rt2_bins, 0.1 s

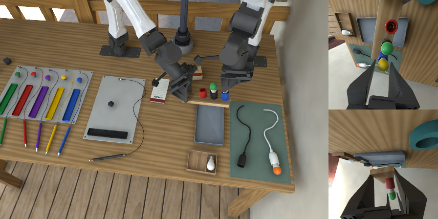R 346 48 76, 34 73 -60, -94 22 -26, 53. L 345 179 158, 30 16 -94, -94 22 -26, 37. Camera 913 58 897, -51 -9 -85, -13 99 -3

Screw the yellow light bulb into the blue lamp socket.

0 128 128 128 128 128 128 109 128 128 128 128 128 128 139
